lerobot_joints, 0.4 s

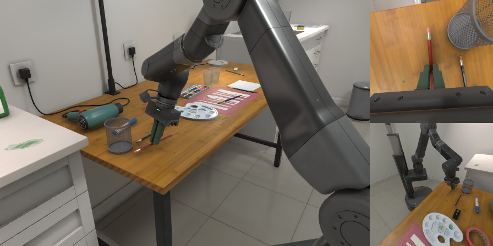R joints 62 50 65 21 61 71, 359 -536 34, 32 8 -95, 59 -80 13, 6. Torso joints 326. Camera 391 257 457, -15 -90 -42, -99 17 -1
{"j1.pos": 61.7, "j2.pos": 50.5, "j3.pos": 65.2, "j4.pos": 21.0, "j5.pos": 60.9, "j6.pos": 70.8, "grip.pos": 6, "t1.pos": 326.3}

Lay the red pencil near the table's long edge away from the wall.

{"j1.pos": 62.3, "j2.pos": 43.3, "j3.pos": 77.3, "j4.pos": 22.2, "j5.pos": 59.0, "j6.pos": 62.1, "grip.pos": 3, "t1.pos": 326.3}
